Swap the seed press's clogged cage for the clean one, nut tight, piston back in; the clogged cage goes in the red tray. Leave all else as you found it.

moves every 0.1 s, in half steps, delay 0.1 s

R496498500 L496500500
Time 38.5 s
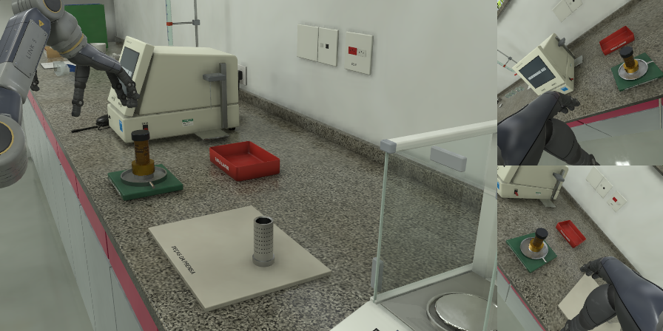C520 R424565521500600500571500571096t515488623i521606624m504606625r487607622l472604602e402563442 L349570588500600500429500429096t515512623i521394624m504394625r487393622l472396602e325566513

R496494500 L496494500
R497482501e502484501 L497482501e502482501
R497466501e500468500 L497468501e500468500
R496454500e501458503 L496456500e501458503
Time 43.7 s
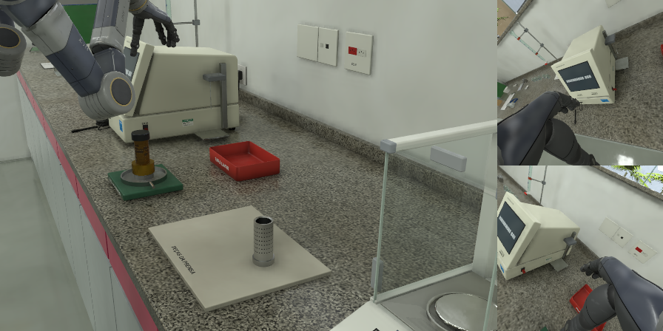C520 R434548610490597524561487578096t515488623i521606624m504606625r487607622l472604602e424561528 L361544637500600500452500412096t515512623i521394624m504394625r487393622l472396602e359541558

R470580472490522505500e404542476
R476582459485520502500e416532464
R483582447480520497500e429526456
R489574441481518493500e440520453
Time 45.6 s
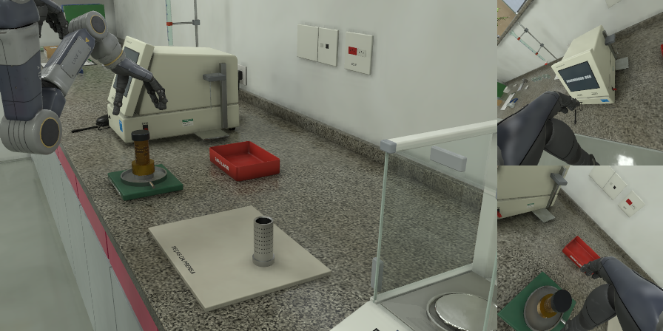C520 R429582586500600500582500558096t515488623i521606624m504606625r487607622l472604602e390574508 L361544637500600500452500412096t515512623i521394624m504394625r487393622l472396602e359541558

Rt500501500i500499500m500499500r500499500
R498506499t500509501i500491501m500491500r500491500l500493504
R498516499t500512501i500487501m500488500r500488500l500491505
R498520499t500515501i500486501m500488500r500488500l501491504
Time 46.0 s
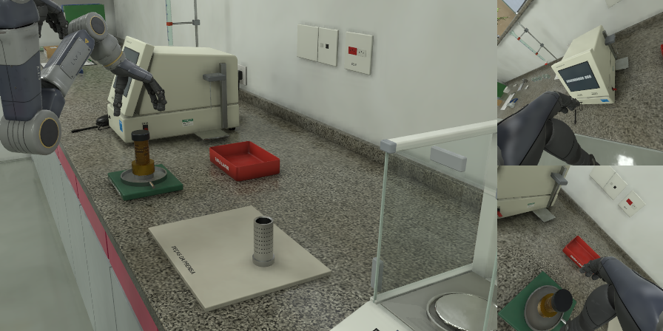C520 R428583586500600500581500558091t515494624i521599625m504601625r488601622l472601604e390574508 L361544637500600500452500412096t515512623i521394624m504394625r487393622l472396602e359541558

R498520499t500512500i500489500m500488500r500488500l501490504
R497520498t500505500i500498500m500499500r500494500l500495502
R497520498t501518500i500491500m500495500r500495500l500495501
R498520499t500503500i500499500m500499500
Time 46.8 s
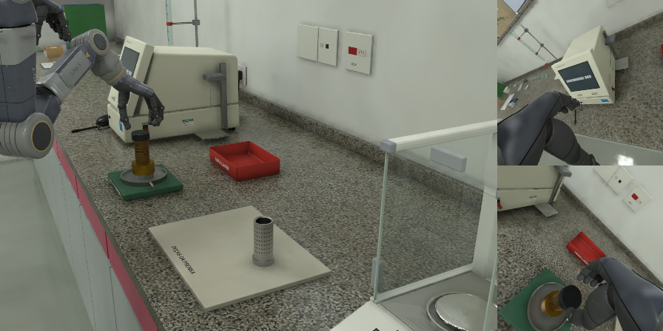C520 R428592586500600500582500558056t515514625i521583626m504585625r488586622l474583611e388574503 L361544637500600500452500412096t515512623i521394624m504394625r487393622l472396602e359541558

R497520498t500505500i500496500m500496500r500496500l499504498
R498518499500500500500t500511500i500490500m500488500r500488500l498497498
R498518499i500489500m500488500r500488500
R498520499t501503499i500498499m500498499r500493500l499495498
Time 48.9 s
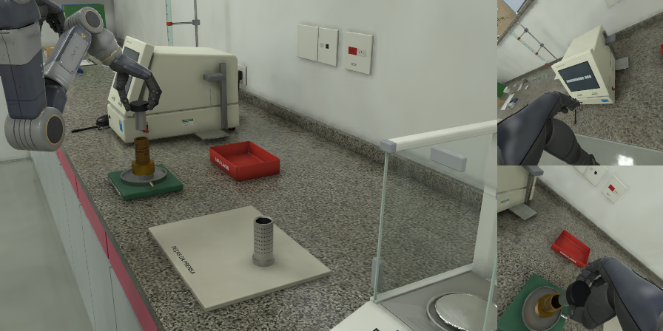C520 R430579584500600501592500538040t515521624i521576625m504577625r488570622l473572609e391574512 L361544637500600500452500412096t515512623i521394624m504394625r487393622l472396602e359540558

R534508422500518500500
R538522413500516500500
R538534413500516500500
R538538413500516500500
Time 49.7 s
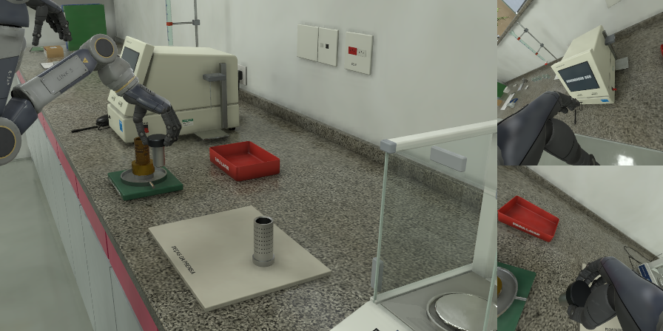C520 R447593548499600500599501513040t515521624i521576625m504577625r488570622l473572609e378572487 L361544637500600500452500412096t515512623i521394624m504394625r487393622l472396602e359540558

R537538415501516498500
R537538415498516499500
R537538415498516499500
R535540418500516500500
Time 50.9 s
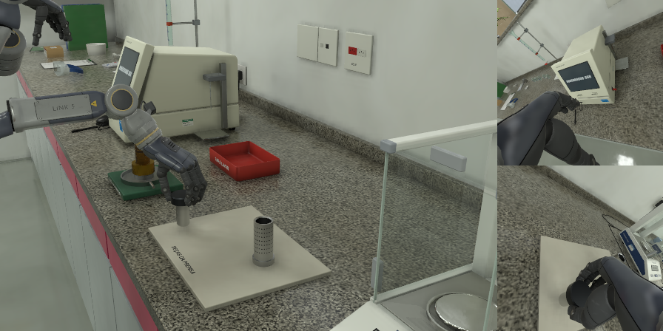C520 R463613514499600501599501486040t515521624i521576625m504577626r488570622l473572609e366568483 L361544637500600500452500412096t515512623i521394624m504394625r487393622l472396602e359540558

hold
R496500500498500499500
R496510500
R494516499497500501500
R494512499
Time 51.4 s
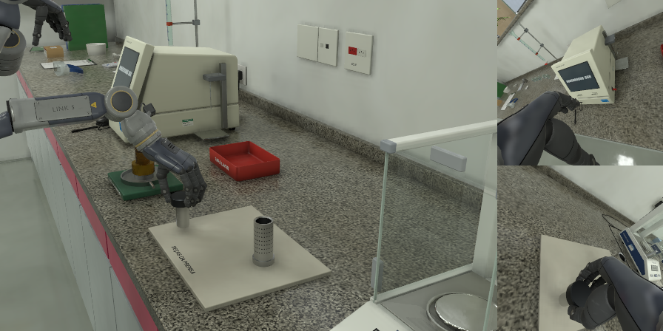C520 R463615514500600500599500486040t515521624i521576625m504577626r488570622l473572609e366568482 L361544637500600500452500412096t515512623i521394624m504394625r487393622l472396602e359540558

R496508500t500514497i500491499m500494499
Rt500499500i500499500m500499500
R497500498t500499500i500502500m500502500r500502500l500502500
Rt500498500i500503500m500503500r500503500l500503500
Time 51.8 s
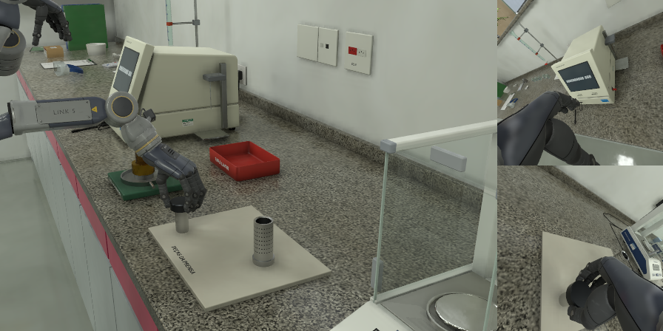C520 R463617514500600499599500486042t514520624i521576626m504577626r488570622l473572609e366567482 L361544637500600500452500412096t515512623i521394624m504394625r487393622l472396602e359540558

Rt500498500i500504500m500504500r500505500l500505500
Rt500491500i500507500m500507500r500512500l500512500
Ri500504500m500504500l500510500
Rt500495500m500501500
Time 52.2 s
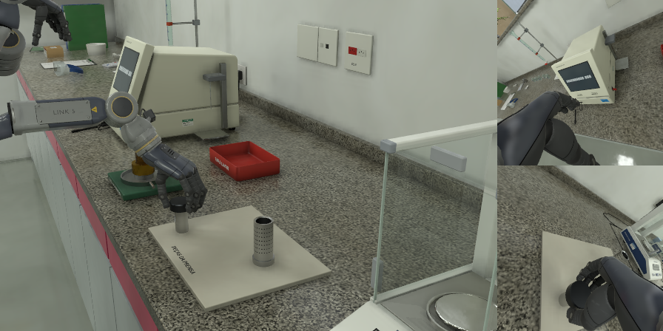C520 R463617514499600499599500486051t515515624i521581626m504582626r488577622l472579609e366568482 L361544637500600500452500412096t515512623i521394624m504394625r487393622l472396602e359541558

Rl500502500
hold
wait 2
R498484499t501495500i500505500m500506500r500506500l500504500
R497466501
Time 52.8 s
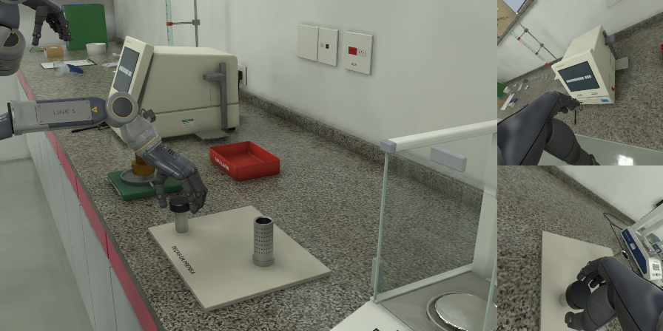C520 R463617514499600499599501486058t514510624i521583626m504583626r488583622l472586609e366568482 L361544637500600500452500412096t515512623i521394624m504394625r487393622l472396602e359540558

R494442506t500496500r500504500
R492422514l500501500
R483414532
R472420553500502500500
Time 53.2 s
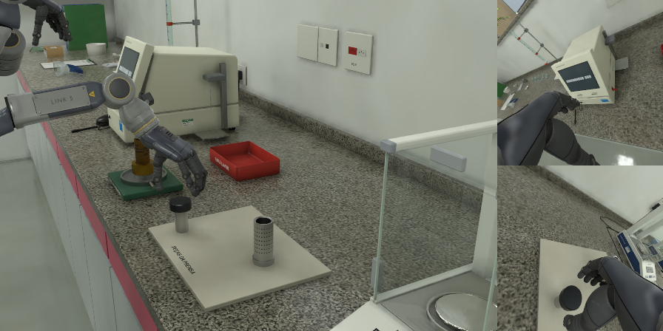C520 R462605515500600499599500486068t515505624i521588626m504589626r488589622l472590609e367568484 L361544637500600500452500412096t515512623i521394624m504394625r487393622l472396602e359540558

R465440570
R460462583
R456484590
R454498592
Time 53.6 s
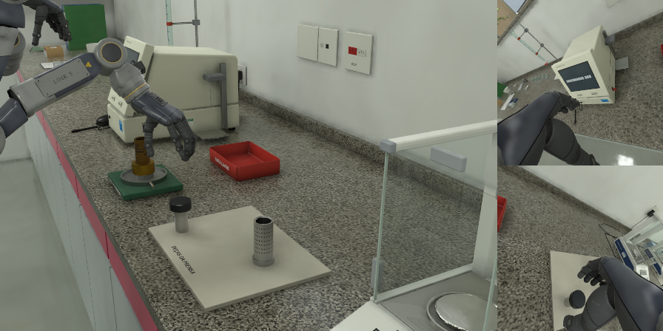C520 R455592531500600499599500485068t515505624i521588626m504589626r488589622l472590609e374571487 L361544637500600500452500412096t515512623i521394624m504394625r487393622l472396602e359540558

R454504592
R454506592
R454506592
R454504592
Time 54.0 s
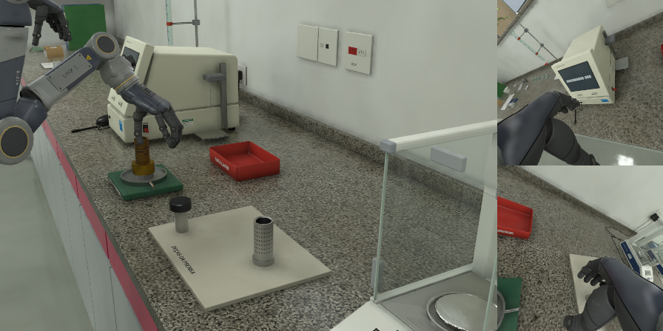C520 R445592551500600499599500485068t515505624i521588626m504589626r488589622l472590609e382573494 L361544637500600500452500412096t515512623i521394624m504394625r487393622l472396602e359541558

R454504592502502501500
R454504592
R458504587
R461504577
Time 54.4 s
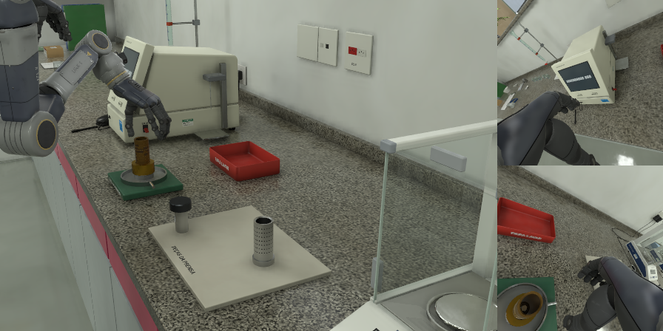C520 R435594572500600500599500484068t515505624i521588626m504589626r488589622l472590609e390574507 L361544637500600500452500412096t515512623i521394624m504394625r487393622l472396602e359541558

R471504555
R482504533501500498500
R492502514
R497500501502500501500
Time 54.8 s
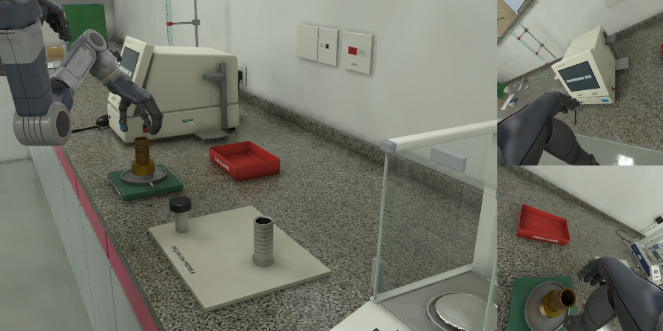C520 R429595586500600499599500484068t515505624i521588626m504589626r488589622l472590609e393573518 L361544637500600500452500412096t515512623i521394624m504394625r487393622l472396602e359541558

hold
hold
R498498499
hold
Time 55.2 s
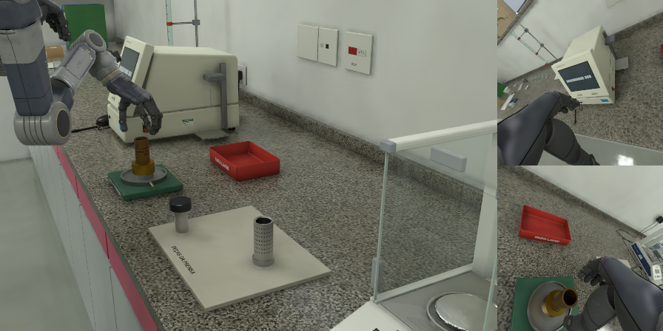C520 R429595586500600500599500484068t515505624i521588626m504589626r488589622l472590609e393573518 L361544637500600500452500412096t515512623i521394624m504394625r487393622l472396602e359541558

R498506499500512500500
R498518499500530500500
R498530499500548500500
R498538499500562500500
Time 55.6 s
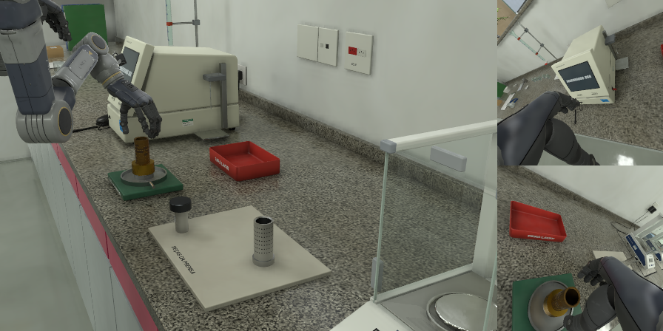C520 R429598586500600500595500468068t515505624i521588626m504589626r488589622l472590609e393573520 L361544637500600500452500412096t515512623i521394624m504394625r487393622l472396602e359541558

R500540500500570500500e484486556
R500542500500572500500e465480563
R497544498500572500500e463476564
R495544497498574499500e479470564
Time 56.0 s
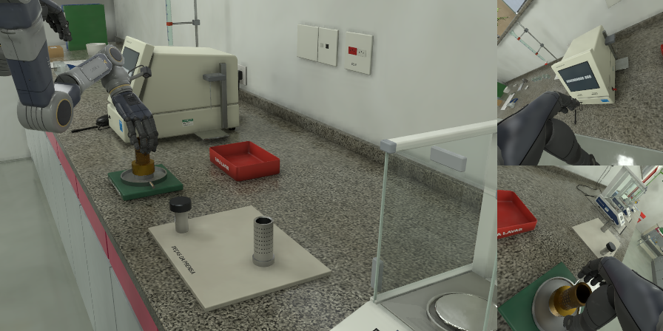C520 R429608586499600500565501424068t515505624i521588626m504589626r488589622l472590609e389570531 L361544637500600500452500412096t515512623i521394624m504394625r487393622l472396602e359541558

R497548498498580499500e497466564
R499544497501574498500t500507500i500493500m500493500r500493500l500494500
R499532497501556498500t500512500i500489500m500488500r500488500l500490500
R499520497500536500500t500501500i500499500m500497500r500495500l500496500
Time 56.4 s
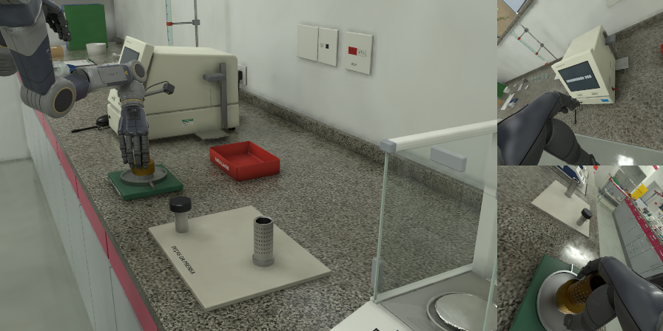C520 R429618586500600500515500401061t515509625i521584626m504585626r488585622l472585610e387563545 L361544637500600500452500412096t515512623i521394624m504394625r487393622l472396602e359541558

R499508497502516501500t501508499i499497499m500500499r500497500l500498500
Rt502523497i499490499m501496499
Rt503538491i499480497m501490498r500497500l500497500
Rt503538489i500479497m500489498
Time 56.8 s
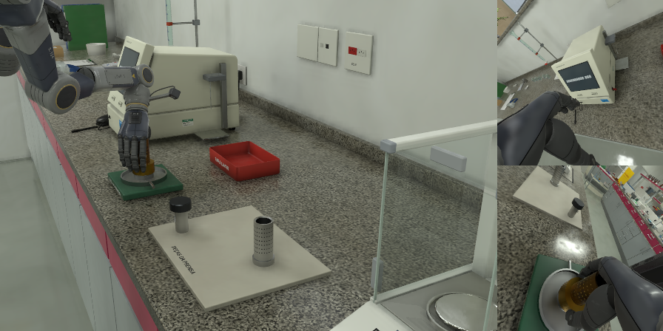C520 R429620586500600500503500400053t515514624i521582625m504582625r488579622l472581610e389561547 L361544637500600500452500412096t515512623i521394624m504394625r487393622l472396602e359541558

Rt503539488i499476496m500486497r500496500l500497500
Rl500497500
R499498494500492500500
R499498494500474500500t502537489
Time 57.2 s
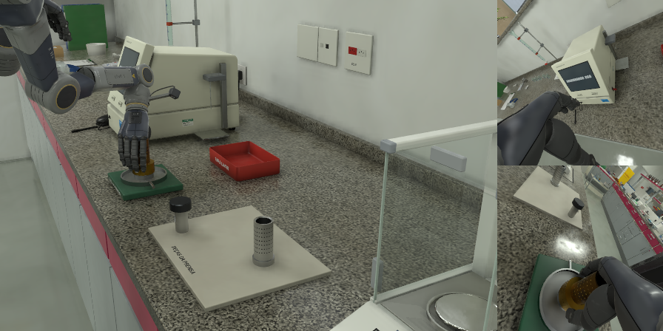C520 R429620587500600500504501400051t516516624i521582625m504582625r488575622l472577610e389561547 L361544637500600500452500412096t515512623i521394624m504394625r487393622l472396602e359541558

R499498494498446499500t501534490i500478496m501488497
R500498496498412499500t498532492i501479497m501489498
R502498497500392500500t497530492i501480497m501490498
R502498497501384498500t497528493i500481497
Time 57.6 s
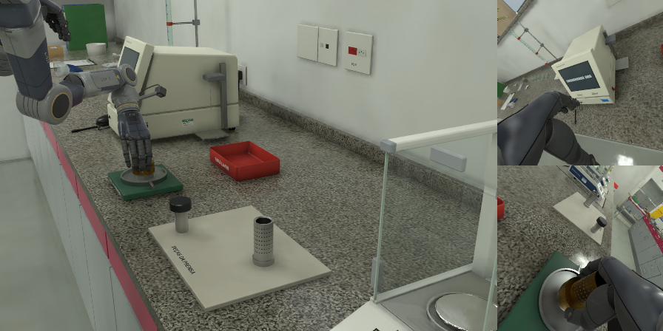C520 R429620586500600500551500414051t517515625i521582625m503581625r488575622l472577610e387566540 L360544637500600500452500412096t515512623i521394624m504394625r487393622l472396602e359541558

R502500497500384500500t499528494i500483498m501490498
R500500496500384500500t501528494m501491498
R499498497500384500500t502528494i500485498
R499498497500384500500t502528494
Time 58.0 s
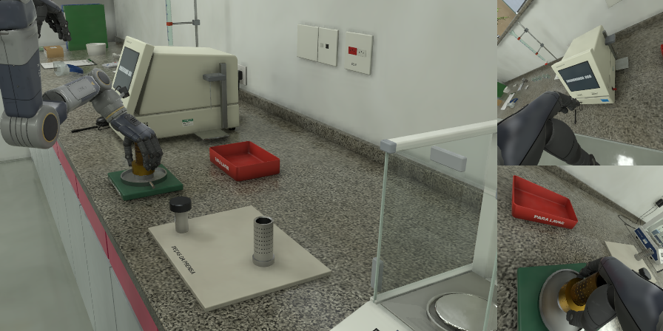C520 R429620586499600500599501483052t513514624i522580625m504581625r488575622l472577610e387574516 L360544637500600500452500412096t515512623i521394624m504394625r487393622l472396602e359541558

R499498497501390498500t503530494i499484498
R499498497501400498500t503531493
R501498498501408498500
R501498498503416499500
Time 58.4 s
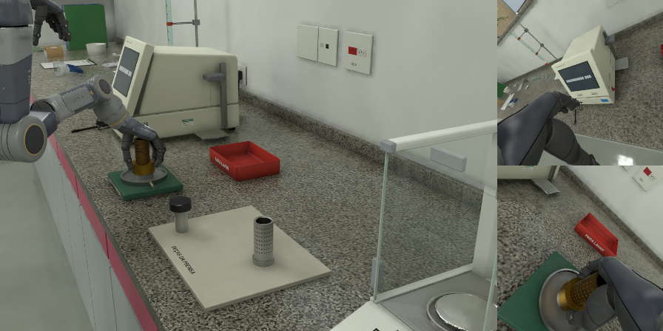C520 R429620586499600499581501558052t515514624i522581625m504581625r488575622l472577610e387574496 L361544637500600500452500412096t515512623i521394624m504394625r487393622l472396602e359541558

R500498500503422499500t502533492i499482497m500490498
R500498500501424498500
R500498500501424498500
R500498500501424498500
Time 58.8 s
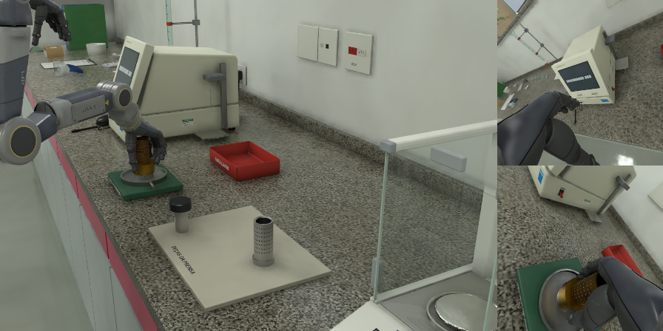C520 R429620586500600500535501594052t515514624i522581625m504581625r488575622l472577610e385574492 L361544637500600500452500412096t515512623i521394624m504394625r487393622l472396602e359541559

R500498500500424500500
R500498500500416500500
R500498500503406499500e516498602
R499498502502398501500
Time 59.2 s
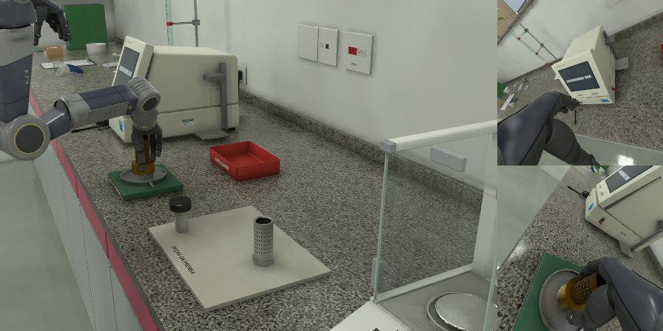C520 R429620586500600499475501597052t515514624i522581625m504581625r488575622l472577610e386575504 L361544637500600500452500412096t515512623i521394624m504394625r487393622l472396602e359541558

R496498502500390500500
R496498502501386498500
R497498501502384501500
R497498501502384501500
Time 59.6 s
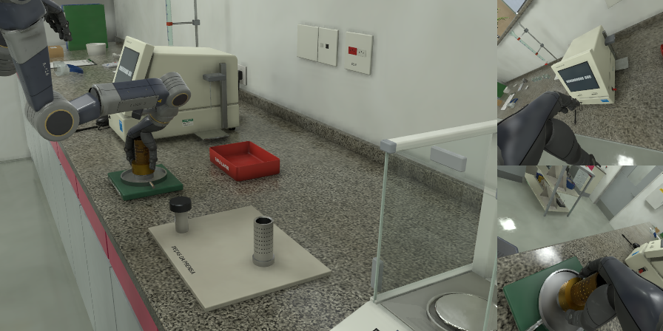C520 R429620586500600500412500547052t515514624i522581625m504581625r488575622l472577610e394571527 L361544637500600500452500412096t515512623i521394624m504394625r487393622l472396602e359541558

R496498502500384500500t501531492
R496496500500396500500
R496496500500418500500
R497498498500444500500t500518497i499490499m500495499
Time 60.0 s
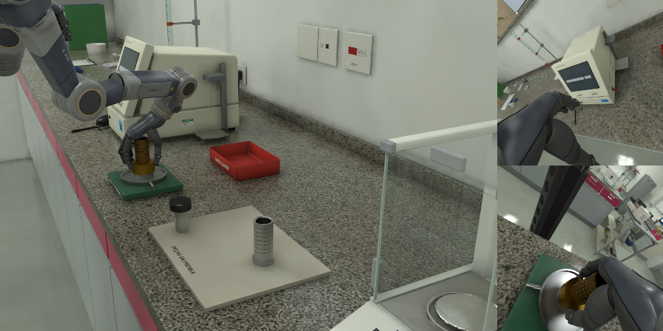C520 R429619586500600500405500470052t515514624i522581625m504581625r488575622l472577610e406564539 L361544637500600500452500412096t515512623i521394624m504394625r487393622l472396602e359541558

R497498498500470500500t500501500i500499500m500499500
R497498498500488500500t500499500i500501500m500501500r500502500l500502500
Rt500498500i500502500m500502500r500503500l500503500
R498498499t500497500i500503500m500504500r500505500l500504500
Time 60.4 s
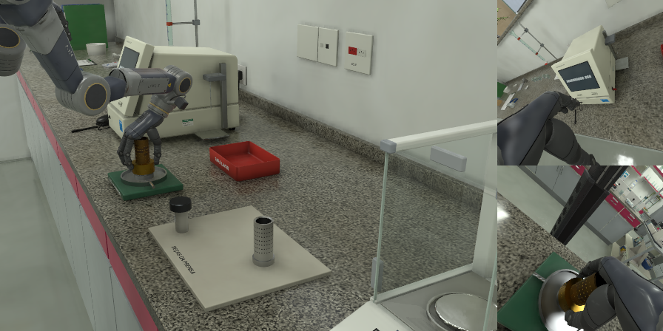C520 R429619586500600500412500452056t516512624i521582625m503582625r488576622l472578610e408562542 L361544637500600500452500412096t515512623i521394624m504394625r487393622l472396602e359541558

Rt500493500i500506500m500506500r500509500l500509500
Rt499495500i500504500m500503500r500508500
Rt499498500i499500500
R497498498500508500500i500498500l501501500
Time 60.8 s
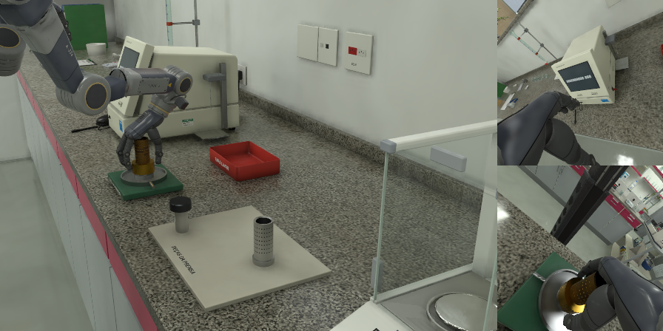C520 R429619586500600500413500452066t515506624i521588625m503587625r488585622l472587610e408562542 L361544637500600500452500412096t515512623i521394624m504394625r487393622l472396602e359541558

R497498498500528500500t500501500
R498500499500554500500t500501500
R498498499500586500500t500501500l500501499
R497498498501606498500l500500499
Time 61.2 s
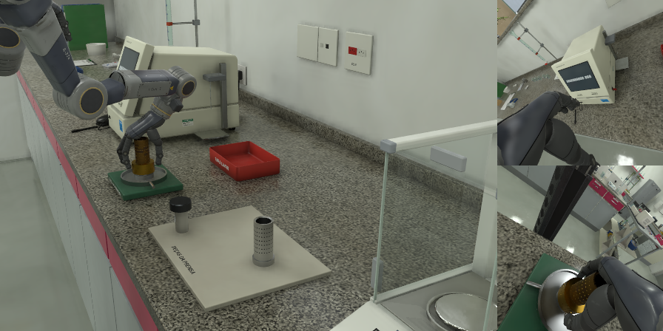C520 R429619586500600500402500481064t515507624i521586625m503587625r488586622l473588610e406563540 L361544637500600500452500412096t515512623i521394624m504394625r487393622l472396602e359541558

R497500498501612498500
R497500498500614500500l500501499e438530440
R499498497500614500500l500501500
R499498497500612500500
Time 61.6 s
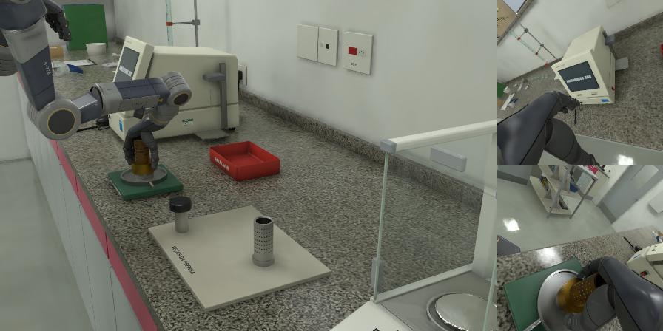C520 R429619586500600500422500563064t515507624i521586625m503587625r488586622l474584611e395571528 L361544637500600500452500412096t515512623i521394624m504394625r487393622l472396602e359541558

R498500499500608500500
R498500499500600500500l499503499
R496498500501588498500
R494500501501580498500
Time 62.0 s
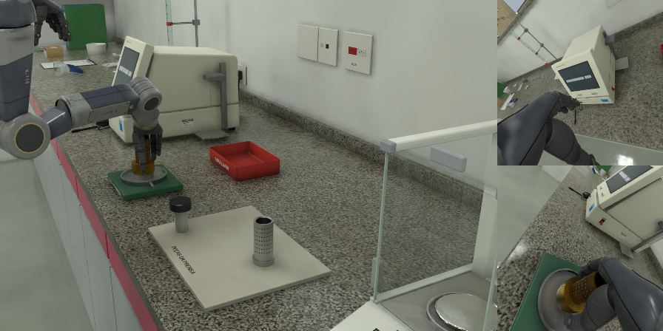C520 R429619586500600499490501600064t515507624i521586625m503587625r488586622l473586610e385574505 L361544637500600500452500412096t515512623i521394624m504394625r487393622l472396602e359541558

R494500501500576500500l500501499
R496500500502574501500
R497500501502574501500l500501499
R497500501500576500500l500501500
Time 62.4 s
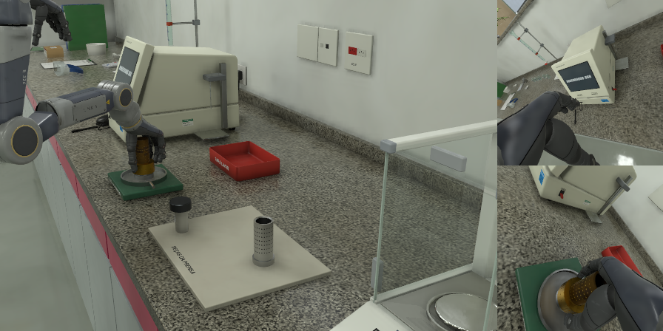C520 R429619586500600500546500589064t515507624i521586625m503587625r488586622l474583611e386573492 L361544637500600500452500412096t515512623i521394624m504394625r487393622l472396602e359540558

R497500501500580500500
R498500499500584500500
R498498499498590499500l499503499
R498498499498602499500
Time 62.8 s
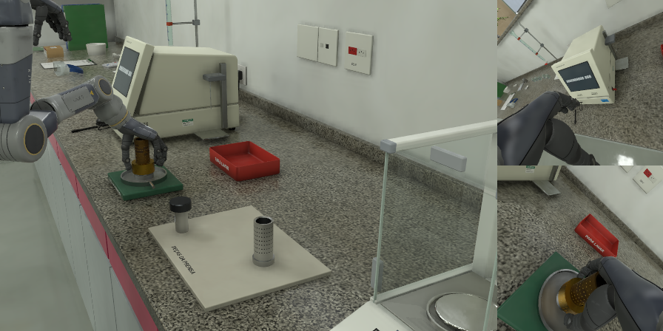C520 R429619586499600500589500545064t515507624i521586625m503587625r488586622l474584611e387574495 L361544637500600500452500412096t515512623i521394624m504394625r487393622l472396602e359540558

R500498500500612500500
R500498500500616500500l500501500
R498498499497616501500
R498500496499616502500
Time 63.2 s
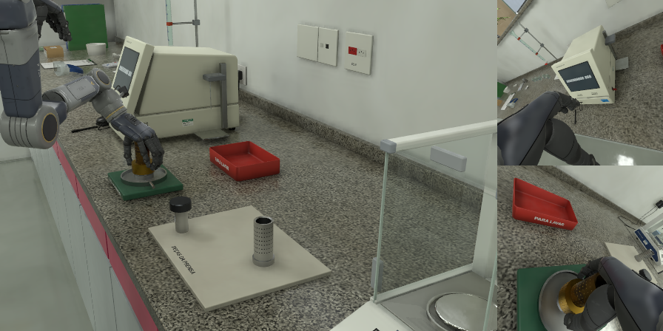C520 R429619586500600501593500463064t515507624i521586625m503587625r488586622l474583611e387574516 L361544637500600500452500412096t515512623i521394624m504394625r487393622l472396602e359541558

R498500496499616502500l499503499
R497498498499616502500
R497498498500600500500t500508500i500492500m501492500r500493500l499499499
R497498498500572500500t500503500i499498500m501499500r500495500l499499498
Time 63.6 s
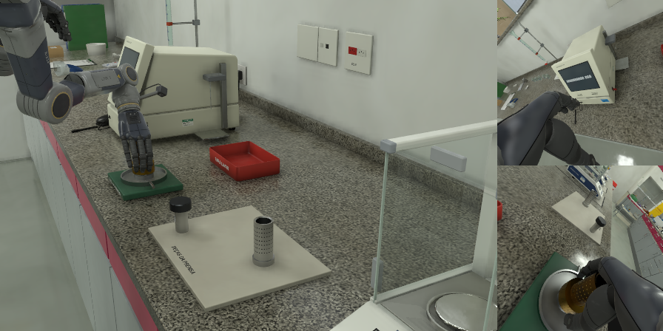C520 R429619586500600500531500405063t515508624i521585625m503586625r488586622l474583611e387566540 L361544637500600500452500412096t515512623i521394624m504394625r487393622l472396602e359541558

R497498498500536500500t501515499i499493500m500496500r500495500l499499498
R499498497500492500500t502528495i499486498m500494499r500497500l499499498
R499498497500450500500t503539490i499479497m500490498
R499498497500414500500
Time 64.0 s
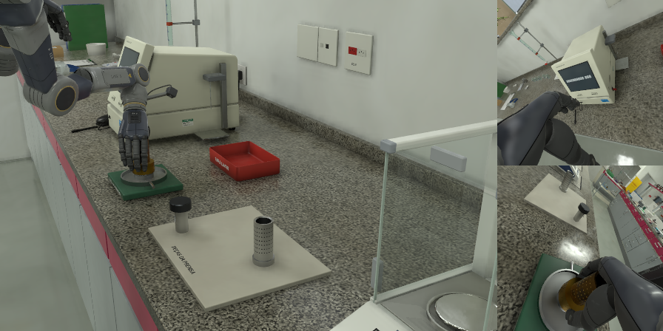C520 R429619586500600500518500402052t515515624i521582625m504582625r488579622l472581609e388562546 L361544637500600500452500412096t515512623i521394624m504394625r487393622l472396602e359541558

R499498494500394500500t503539488i500475495m500487497r500496500l500496500
R499498494500386500500
R500500496500384500500
R502500497500384500500t502537489i499476496m501488498
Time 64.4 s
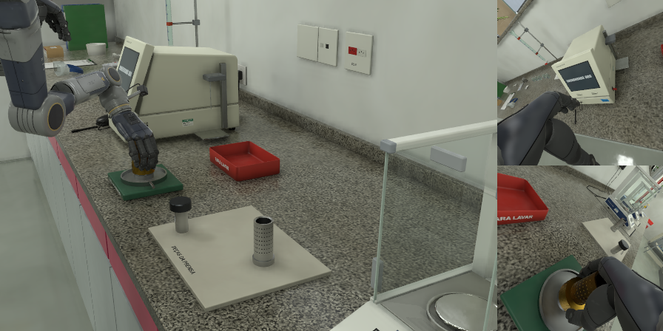C520 R429619586500600500583500444051t515515624i521581625m503582625r488575622l472577609e386571528 L360544637500600500452500412096t515512623i521394624m504394625r487393622l472396602e359541558

R502500497500386500500t502535490i499478496m501489498
R502500497500386500500t502533491i499480496m501490498
R501500498501390498500t501531492i499481497m500491498
R501498498503400499500t501529493i499483498
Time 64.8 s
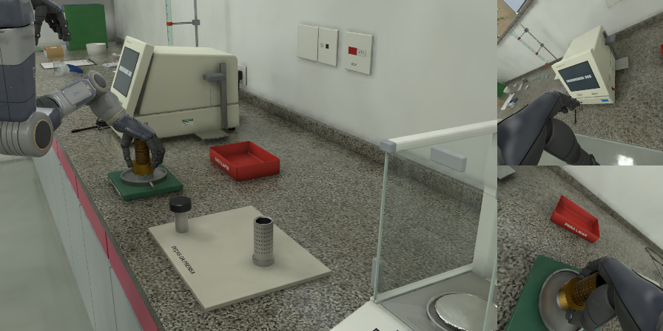C520 R429619586499600499597501526051t515514625i521581625m504581625r488575622l472577609e387574505 L360544637500600500452500412096t515512623i521394624m504394625r487393622l472396602e359540558

R501498498503408499500t501528494m500492499
R501498498501414498500i500484498
R501498498501420498500
R501498498503424499500i500483498
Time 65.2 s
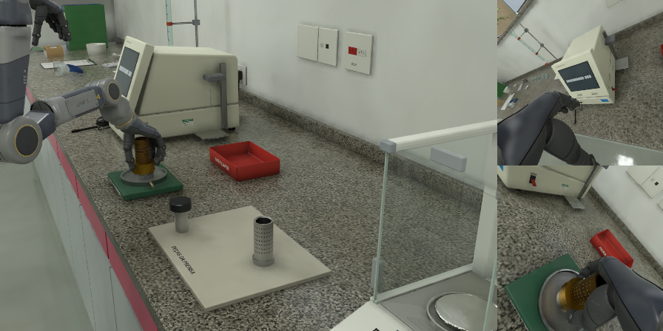C520 R429619586499600499559501581052t515514624i521581625m504581625r488575622l472577609e386573492 L361544637500600500452500412096t515512623i521394624m504394625r487393622l472396602e359540558

R500498500503424499500t501529493
R500498500501422498500t501531492i499482497m501491498
R500498500501422498500t501532492i499481497
R500498500500416500500t501533491i499480496m501490498
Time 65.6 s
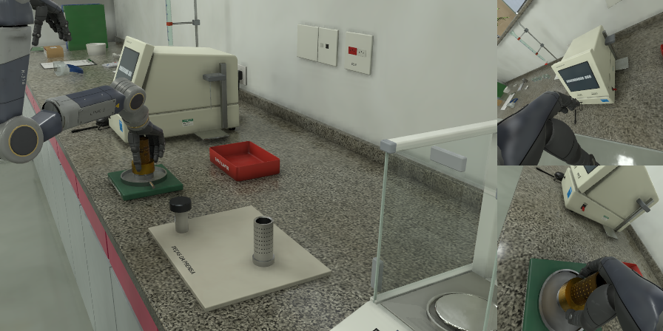C520 R429619586500600499506501600052t515515624i521581625m504581625r488575622l472577609e385574496 L361544637500600500452500412096t515512623i521394624m504394625r487393622l472396602e359540558

R499498502500406500500m500490498e516498607
R499498502502396501500
R498498503502390501500
R498498503502386501500
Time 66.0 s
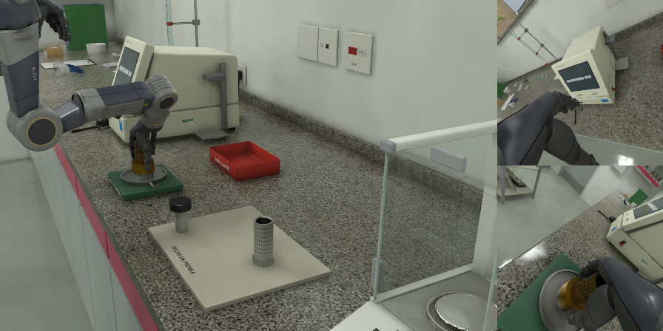C520 R429619586500600500438500578051t515514624i521581625m504581625r488575622l472577609e388573517 L361544637500600500452500412096t515512623i521394624m504394625r487393622l472396602e359541558

R496498502503384499500
R496498502501384498500
R496496502500386500500
R497496501500398500500t502532492i499482497
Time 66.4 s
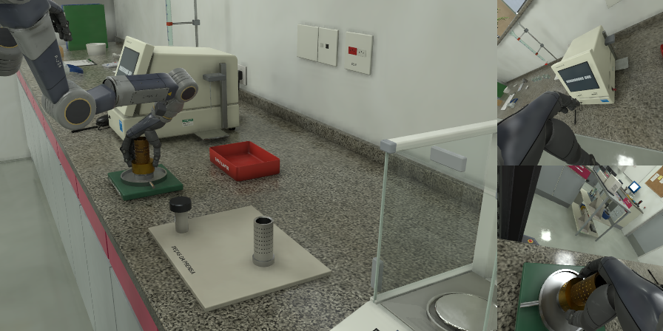C520 R429619586500600500400500503051t515514624i521581625m504581625r488575622l472577609e401567535 L361544637500600500452500412096t515512623i521394624m504394625r487393622l472396602e359541558

R497498501502420501500
R496498500502448501500t500517497i500490499m500495499
R496498500500474500500t499500500i500499500m500499500
R496498500500490500500t499498500i500501500m500501500r500502500l500502500
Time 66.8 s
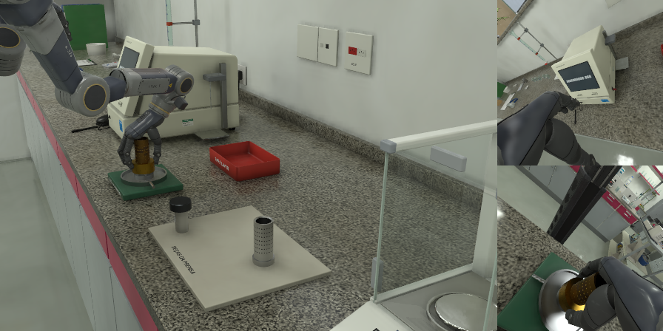C520 R429619586500600500411500454052t516514624i521581625m504581625r488575622l472577609e407562541 L361544637500600500452500412096t515512623i521394624m504394625r487393622l472396602e359541558

Rt499498500i500503500m500503500r500503500l500503500
Rt499497500i500504500m500504500r500505500l500505500
Rt499493500i500506500m500506500r500510500l500510500
Rt500495500i500502500m500502500
